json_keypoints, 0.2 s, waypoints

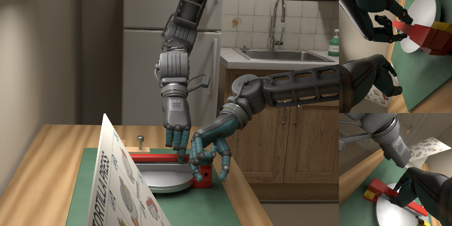R 253 49 87, -2 -1 -100, 34 94 -2, 8, tips 15 30 124, 15 61 126, 7 45 63, -10 43 56. L 245 193 88, 19 65 -73, -96 29 0, 20, tips 15 -22 124, 15 -72 126, 7 -44 74, -10 -41 66. Base. Camera 742 1114 496, -38 -89 -25, -92 38 4
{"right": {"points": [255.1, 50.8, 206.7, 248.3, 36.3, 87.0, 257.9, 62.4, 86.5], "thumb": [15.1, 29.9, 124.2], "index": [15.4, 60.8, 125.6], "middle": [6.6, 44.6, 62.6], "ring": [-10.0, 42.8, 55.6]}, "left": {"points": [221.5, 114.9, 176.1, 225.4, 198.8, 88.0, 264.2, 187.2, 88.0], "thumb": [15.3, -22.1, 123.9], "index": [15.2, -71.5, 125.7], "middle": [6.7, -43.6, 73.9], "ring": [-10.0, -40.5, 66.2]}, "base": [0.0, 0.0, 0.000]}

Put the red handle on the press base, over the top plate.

{"right": {"points": [253.1, 49.7, 205.2, 249.9, 40.2, 85.2, 256.9, 58.9, 85.2], "thumb": [17.4, 54.9, 115.2], "index": [20.1, 36.0, 114.8], "middle": [6.5, 44.4, 63.2], "ring": [-10.0, 42.8, 55.5]}, "left": {"points": [221.6, 114.8, 176.1, 225.5, 198.7, 88.0, 264.3, 187.1, 88.0], "thumb": [15.3, -21.7, 123.9], "index": [15.1, -71.3, 125.7], "middle": [6.7, -43.9, 73.5], "ring": [-10.0, -40.5, 65.5]}, "base": [0.0, -0.1, 0.000]}
